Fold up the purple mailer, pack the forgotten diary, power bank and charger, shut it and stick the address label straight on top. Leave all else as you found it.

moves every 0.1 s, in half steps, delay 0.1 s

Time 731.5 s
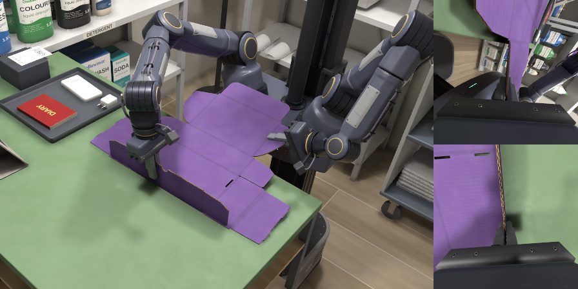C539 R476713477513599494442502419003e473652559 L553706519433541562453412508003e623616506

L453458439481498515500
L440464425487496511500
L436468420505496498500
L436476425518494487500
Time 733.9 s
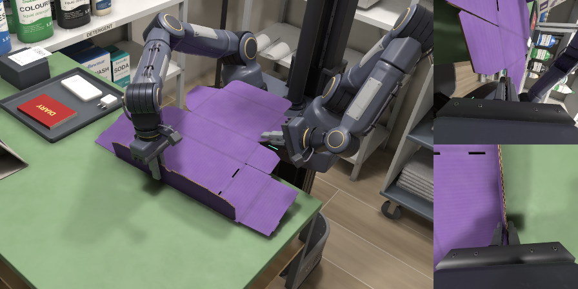C539 R479713478517599498444508417010e474653558 L547702512427542554463409520003e625614510

L513498509500504500500
hold
L508496502
L498496490
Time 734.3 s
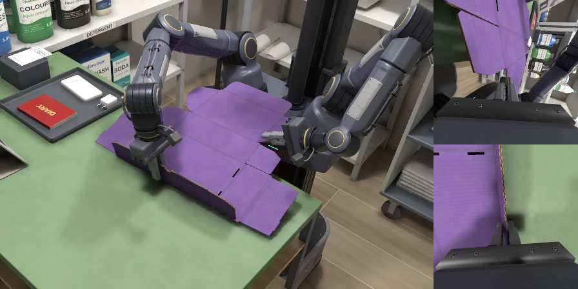C539 R479713478517599498444508418011e474653558 L547703513427542553464409522002e625614510

L491498479
L485498476
L490498481
L494498490
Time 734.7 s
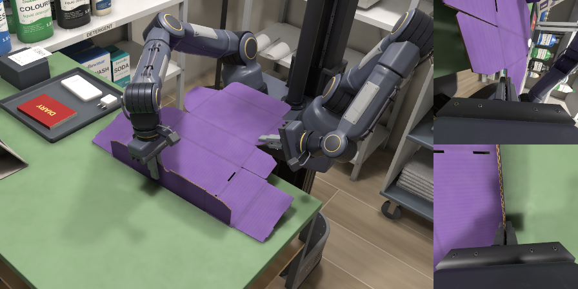C539 R478713478515599497443506418003e474653558 L545702508428542555464409522002e623615507

L497498496
hold
hold
hold
L500500500508498493500
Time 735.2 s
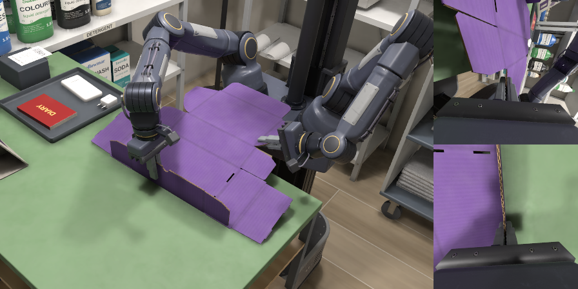C539 R477713477514599495443504418003e474652559 L544702508428542556464409522002e623616506

L498500499520498484500
L498500499526498482500
L500500500526498482500
L500500500526498480500
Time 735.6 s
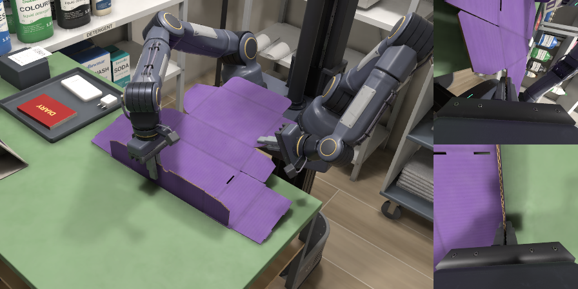C539 R477713477514599495442504418003e473652559 L544702507432541561456411510002e621617503

L500502500526498480500
L498502499526500480500
L499502497526500480500
L499502497527500478500
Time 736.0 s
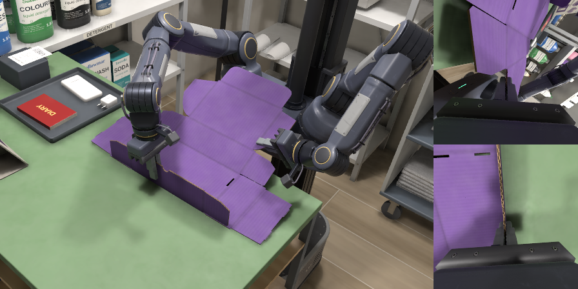C539 R477713477514599495442504418003e474652559 L544703507437537568443418493002e617620499

L497502494526500480500
L490494488516500486500
L488486484
L492488489501500498500
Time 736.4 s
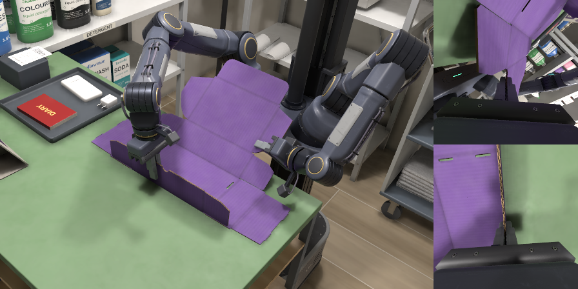C539 R477713477514599495442504418003e474652559 L543703505442533574434428480002e613623494

hold
L498498499
hold
L496498498497498501500
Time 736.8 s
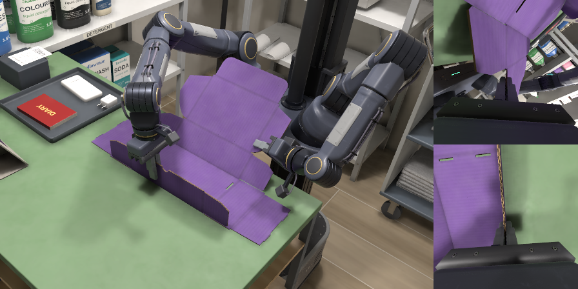C539 R477713477514599495442504419003e474652559 L542701503442532575433429479002e613623494

L490492490486498509500
L484486480475498516500
L480486474470498518500
L474488468467498519500
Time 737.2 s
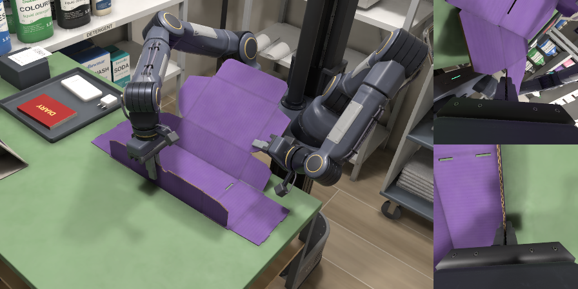C539 R476713477513599494442503419003e473652559 L540700501441534573437424484002e613622495

L466490462469500515500
L462496452473502508500
L455506444483502498500
L452518438494504486500
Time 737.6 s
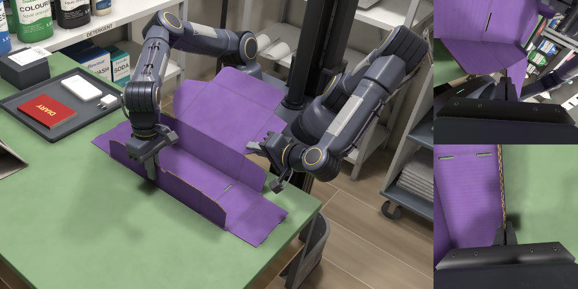C539 R476713477512599493441502419003e473652559 L535697494438541567444417500003e613621496

L457530445507504479500
L466536457514504474500
L474540468520506472500
L481538476520506475500
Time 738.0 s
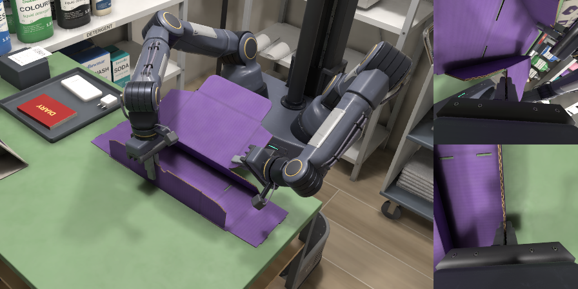C539 R476713477513599494442502419003e473652559 L525700482445545571435424498002e602630487

L492528489514504482500
L500520500502500492500
L519496524494496503500
L536472551488494514500
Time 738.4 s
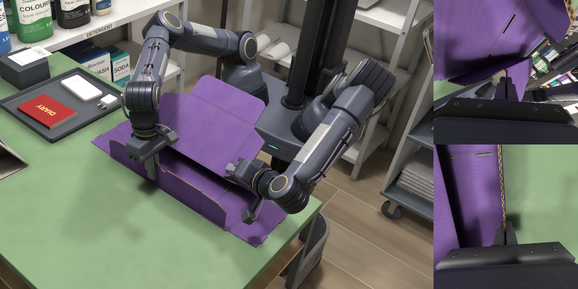C539 R476713477512599493442502419003e473652559 L523703479451542576428431491003e596636483

L549468569482494520500
L552482568480496525500
L544500558477498526500
L537512549473500524500
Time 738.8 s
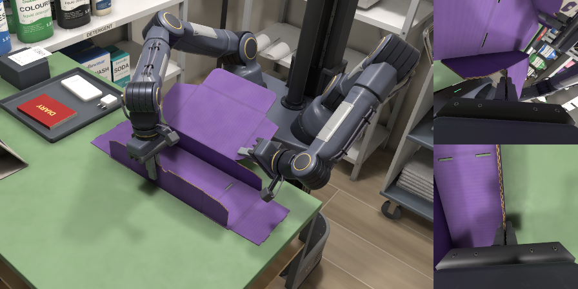C539 R477713477513599494442503419003e473652559 L531697490440541569440420495002e610624493

L531518539472500523500
L526520532472500523500
L523522528470500522500
L519522524471500521500
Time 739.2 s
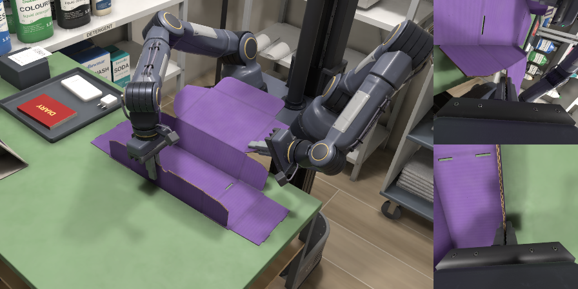C539 R477713477513599494442503419003e474652559 L538700499431541560457411511002e618619500

L512514516482500513500
hold
hold
hold
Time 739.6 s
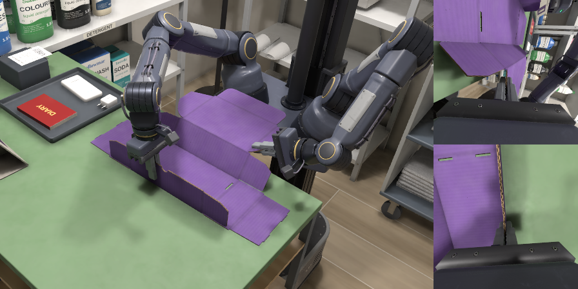C539 R477713477513599494442503419003e473652559 L540703502427541554466409523002e621618502

L502500501500500500511
hold
hold
hold
hold
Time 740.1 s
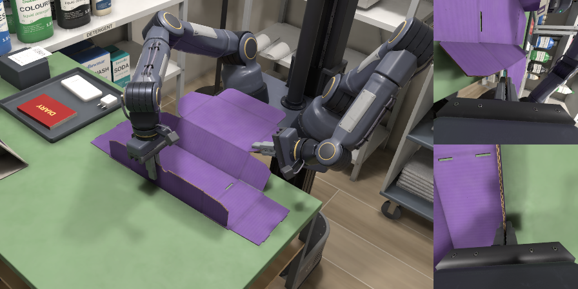C539 R477713477513599494442503419003e473652559 L540703502427541554466409523008e621618501

hold
L516490491496500495500
L547476466490500490500
L572474450485500485500
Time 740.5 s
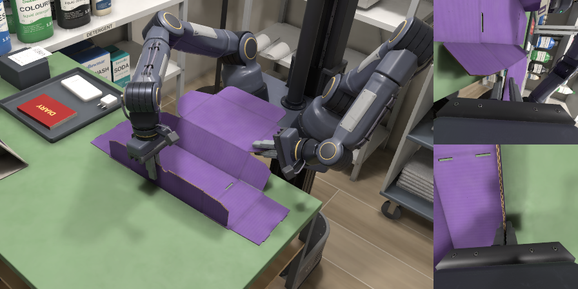C539 R477713477513599495442503418003e473652559 L542703501427543554465410524013e622617503

L582486448484500483500
L579514454487498482500
L561548467488498484500
L526568485490500485500
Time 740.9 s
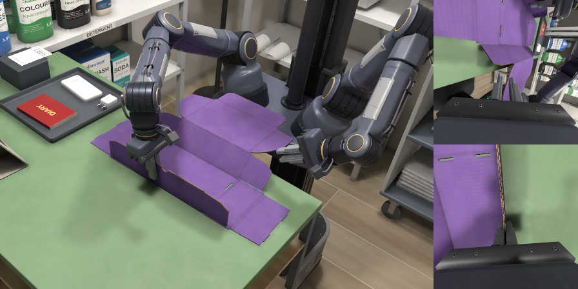C539 R477713477513599494442503418003e473652559 L558701490433556548454417533013e626614511

L476570510492502489500
L440550515
L423522504
L427498475496498495500
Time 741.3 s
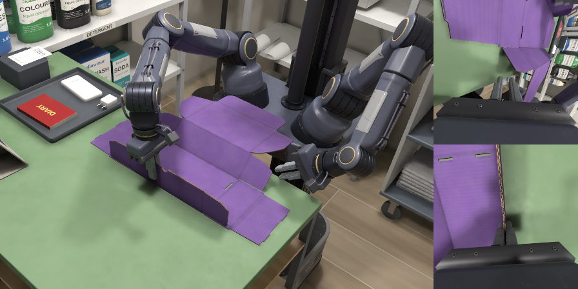C539 R477713477513599495442503418003e473652559 L555714489437564545449423538013e623617503

L434490445493500492500e454510476
L440494434488498484500
L443504445484498475500
L449496464478500473500
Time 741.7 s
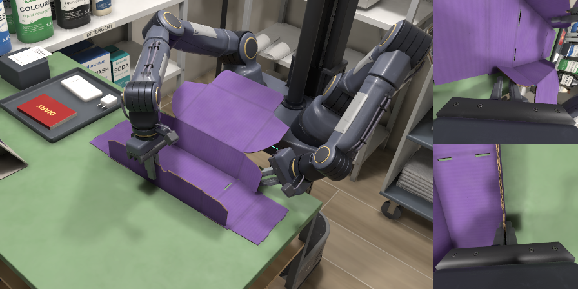C539 R476713477513599494442503419003e473652559 L541713480442569542444428541013e614620498

L450492483477500472500
L449494498479498471500
L451496508479498471500
L451500519477500472500
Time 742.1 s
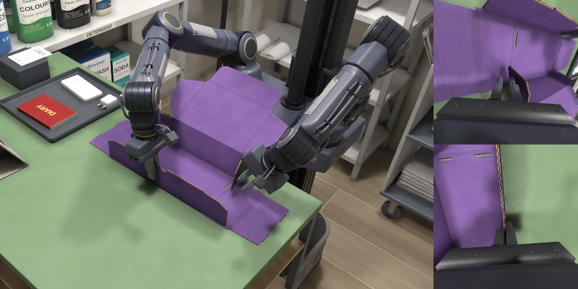C539 R476713477513599494442503419003e473652559 L531713475456584532432446550013e602618501

L452506531478500473500
L458512548479500471500
L472516565479500471500
L469506540483500477500
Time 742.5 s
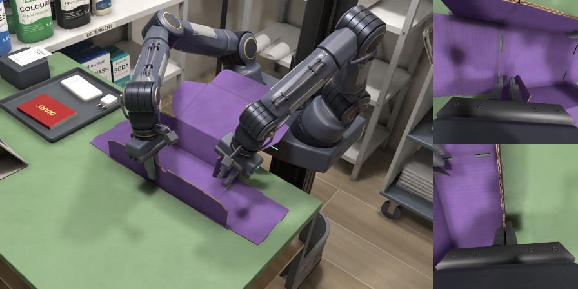C539 R476713477513599494442503418003e473652559 L520714481478596515422473557013e589616508

L457490479
L468482433
L505486414
L538494416
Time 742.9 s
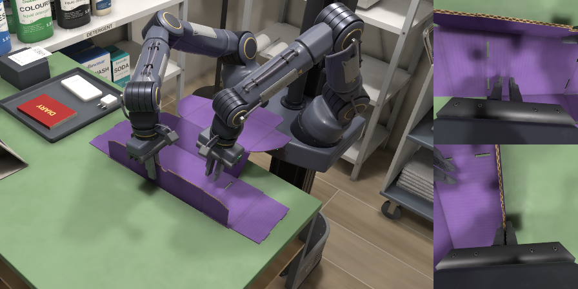C539 R476713477513599494443503418003e473652559 L513714482488599508420486559013e579618510

L558498417
L561500419501500503500
L559500418
L549500417501500503500
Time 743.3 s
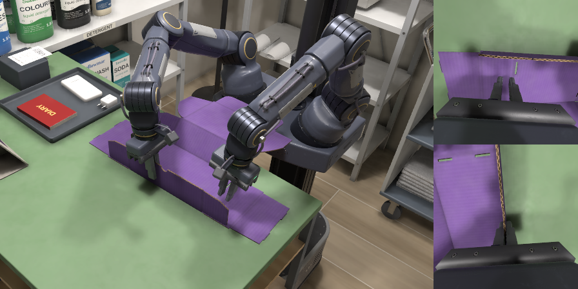C539 R476713477513599495443503418003e473652559 L522713461487599508420485559013e584621503

L535500412501500503500
L505500414501500503500
L461502425
L429502460
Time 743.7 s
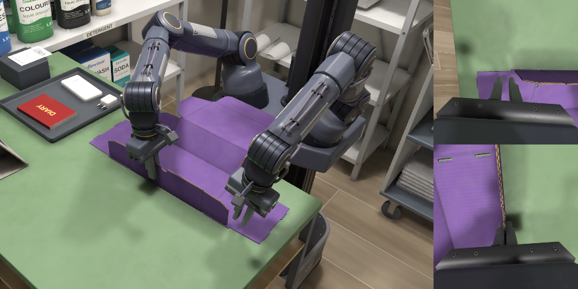C539 R476713477513599495443503418003e473652559 L529713442485598510421483558013e584628494

L417502508
L442500546
L502500564
L536498578
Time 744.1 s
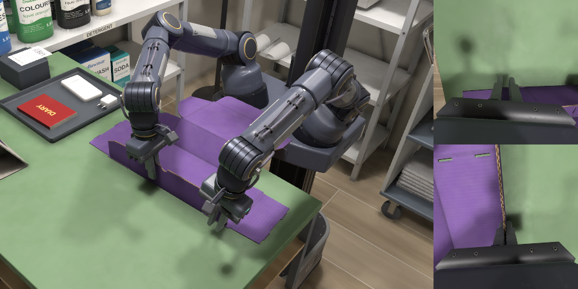C539 R476713477513599495443503418003e473652559 L514713441486598510421483558013e574636491

L529496590
L498498597
L463500587
L433500562
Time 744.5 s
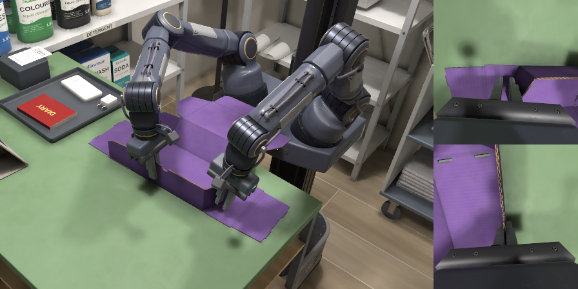C539 R477713478513599495443503418003e473652559 L518713459485598509421483558013e581623501

L411500532
L425498510
L461498502
L493498501
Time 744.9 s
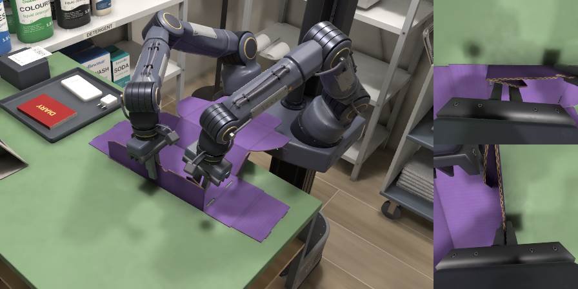C539 R476713478513599495443504418003e473652559 L503713467486599509421483558013e571627503

hold
hold
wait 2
L502498496
hold
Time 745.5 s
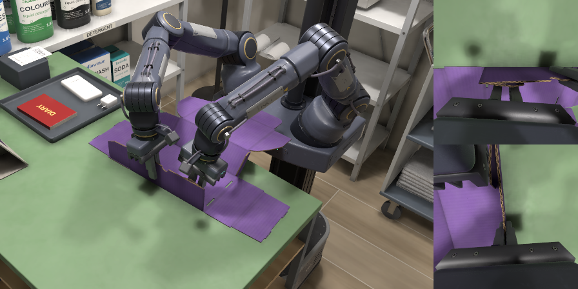C539 R476713478513599495443504418003e473652559 L502713467485598509421483558013e571627503

hold
hold
L501456498492498502533
L501414498483496502500
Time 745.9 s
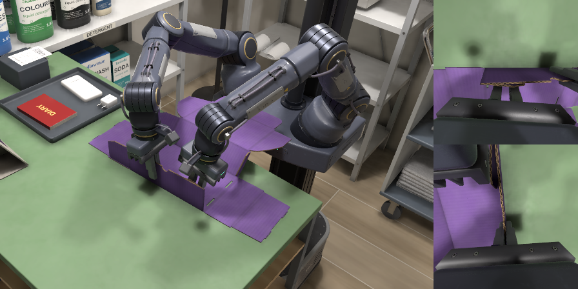C539 R476713478513599495443504418003e473652559 L502713467485598509421483558013e571627503

L511398506479496505500
L525406518479496505500
L547432534478498504500
L567464549478498502500
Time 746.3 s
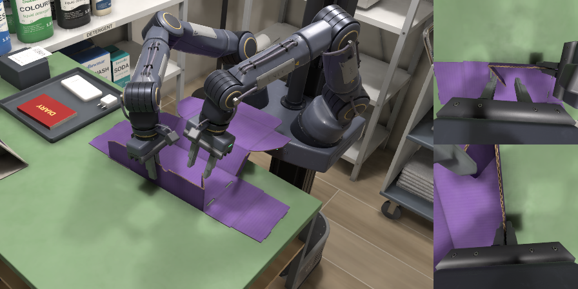C539 R476713478513599495443504418003e473652559 L504694468482598495419488558046e579617512

L580482558480496503500
L579492560480496503500
L579494560480498503500
L576500557480498503500
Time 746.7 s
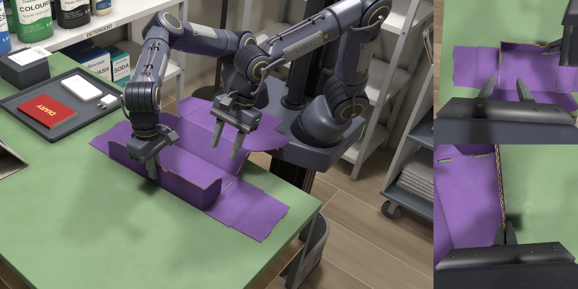C539 R476713478513599495443503418003e473652559 L518689478480596481419494558046e598607524

L551532532486498501500
L523566508493498501500
L499578488
L490574481
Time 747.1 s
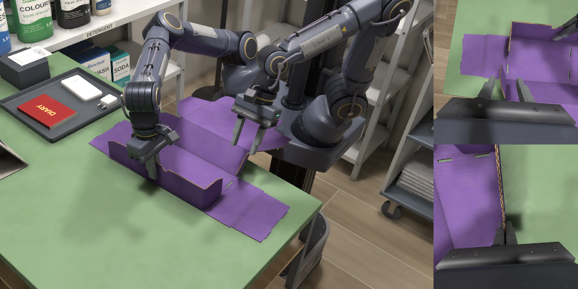C539 R477713478513599495443503418003e473652559 L531695486478592469418499557046e609605529

L486564479
L489552483
L493526492
L498508499
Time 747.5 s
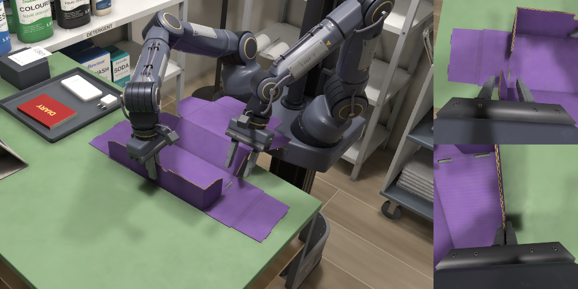C539 R476713478513599495443504418003e473652559 L528710482478592469418500557046e597607526

hold
hold
L502498501
hold
hold
L501498503
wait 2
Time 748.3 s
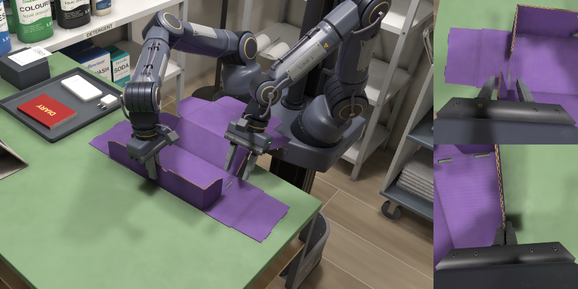C539 R476713478513599495443503418003e473652559 L528711482478592469418499557046e596607526

hold
L500500500498500499460
L500500500498500499460
L501498503500500500460
hold
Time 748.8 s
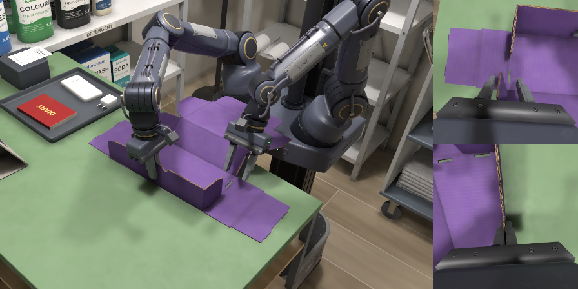C539 R476713478513599495443504418003e473652559 L528711482478592468418500557046e595607526

L502500501499500502460
hold
L502498501500500500500
hold
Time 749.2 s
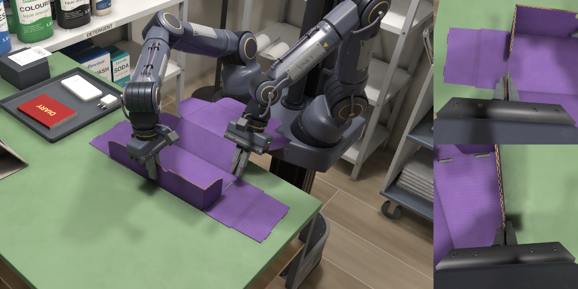C539 R477713477513599495443503418003e473652559 L527711482477592468418499557005e596607526

hold
L507500499
L505502498506500492500
L502508496517500484500
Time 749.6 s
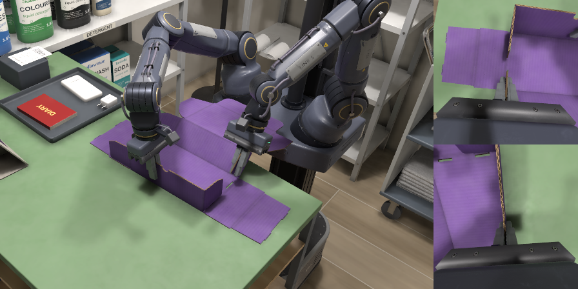C539 R477713477513599495443503418003e474652559 L527711482477592469418498557003e596607526

R498510504 L499510493526500477500
L499512493529500475500
L498512495528500477500
L499510497524500481500
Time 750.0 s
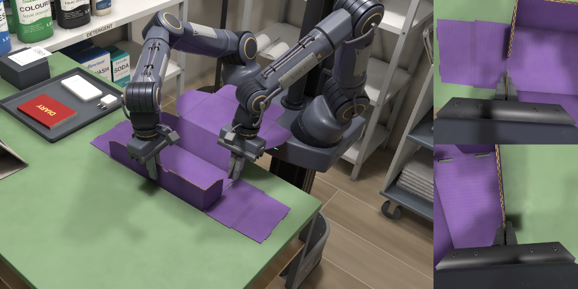C539 R477713477513599495443504418003e473652559 L526713481491599488418499557003e591610518

L499510497523500483500
L498512499523500483500
L498512499523502483500
L498510499520500484500
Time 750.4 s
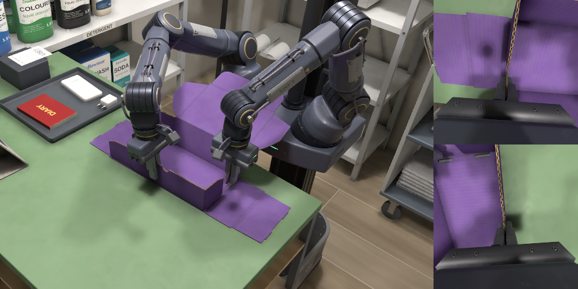C539 R477713477514599495443504418003e473652559 L525715480504600506418499557003e583616511

L498510499519500485500
L497510501519500485500
L497510501519500485500
L497512501522500484500
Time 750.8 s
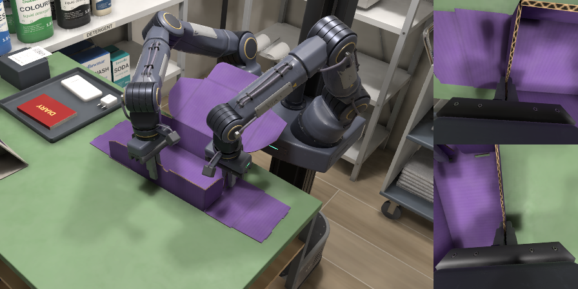C539 R477713478514599495443504418003e474652559 L525717480515596522418500557003e575623505

L497512501517500489500
L497514501507498495500
L498514504
hold
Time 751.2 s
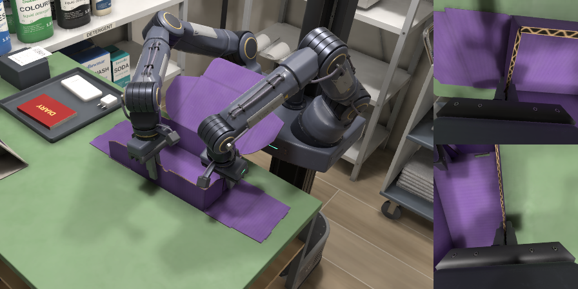C539 R477713477513599495443503418003e473652559 L524718479521593530418500557003e570629501

hold
R500500500 L501514503
hold
hold
hold
R502500501500500500500
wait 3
R500500500500500500510
hold
hold
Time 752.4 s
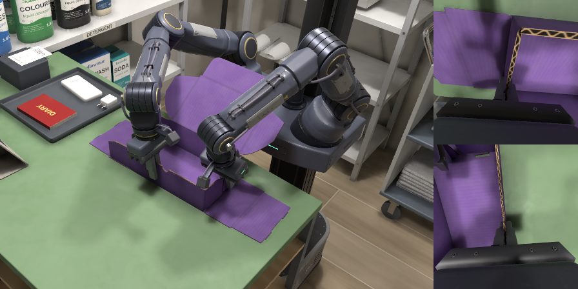C539 R477713477513599495443504418003e474652559 L524718479521593530418500557003e570629501

hold
hold
R501498503
R501488503499504502500
R500454500496516503500
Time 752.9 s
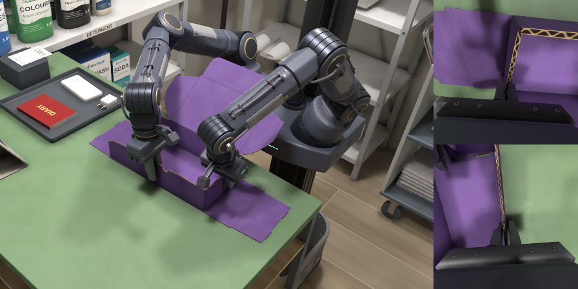C539 R477713477513599495443504418013e474652559 L524718479521593530418500557003e570629501

R495424502492526502500
R475414509492532502500
R453428520492532502500
R428456529492532502500
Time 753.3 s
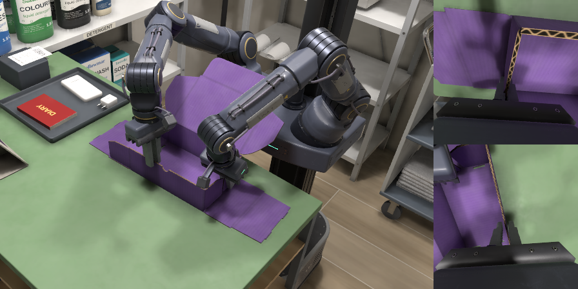C539 R474700478510599489430499428013e475645563 L524718479521593530418500557003e570629501

R410482538492532502500
R403496541492532502500
R409504540495532502500e471504541
R431528527500532496500
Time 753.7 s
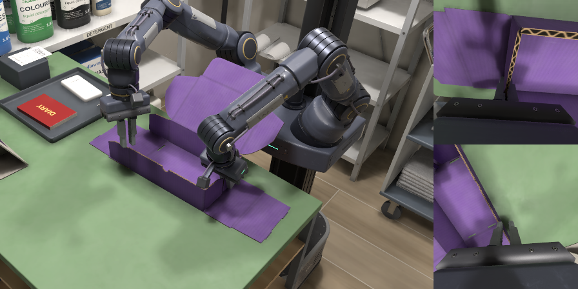C539 R456694486504598481415494448013e470640573 L524718479521593530418500557003e570629501

R458552514506532492500
R481564506512530490500
R495566504514532487500 L501514503
R502558517511534488500
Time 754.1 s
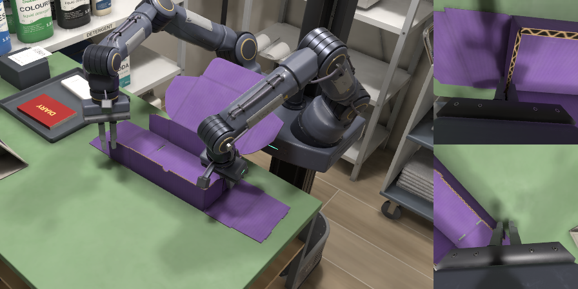C539 R445704490505599484405500469013e466646574 L524718479521593530418500557003e570629501

R508540536507534490500
R520520552506536492500
R538506556506536494500
R556498548506536494500
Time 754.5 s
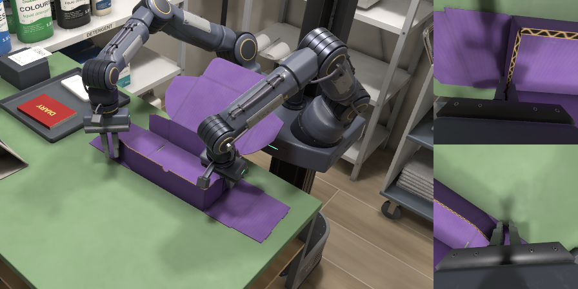C539 R447713496509599488400509496013e464646577 L524718479521593530418500557003e570629501

R571498533506536494500e511464531
R576498511506536494500
R571498490507536495500
R563498468507536495500
